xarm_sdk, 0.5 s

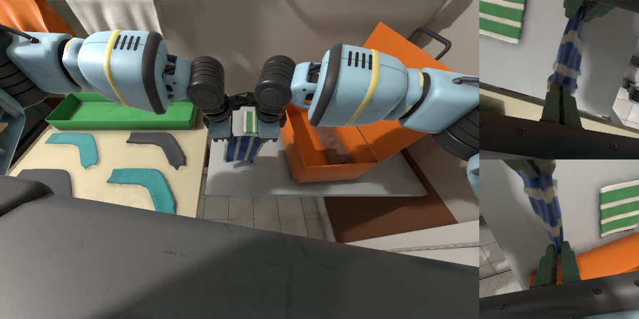R 513 -7 925, 20 2 -98, 97 16 20, 9. L 498 94 925, 22 -12 -97, -97 -15 -20, 3. Base. Head 9 57. Camera 179 11 1307, 53 9 -84, 16 -99 0
right.set_servo_cartesian([513.1, -7.1, 924.9, 168.4, 0.8, 99.2])
right.set_gripper_position(66)
left.set_servo_cartesian([498.1, 94.0, 924.9, -168.4, -8.8, -83.0])
left.set_gripper_position(24)
base.move(0.0, 0.0, 0.0)
head.move(9.3, 57.4)

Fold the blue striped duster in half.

right.set_servo_cartesian([527.5, 1.2, 925.8, 166.4, 0.3, 99.7])
right.set_gripper_position(37)
left.set_servo_cartesian([511.5, 102.2, 925.8, -165.9, -8.2, -82.9])
left.set_gripper_position(0)
head.move(9.2, 57.3)
